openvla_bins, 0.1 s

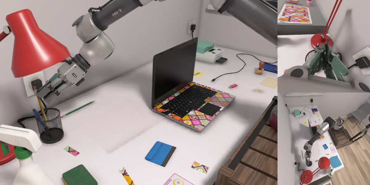R -312 8 819, -74 68 -4, -42 -40 82, 5. Camera 1315, 1 -88 -48

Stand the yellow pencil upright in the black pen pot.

127 131 129 128 128 128 0
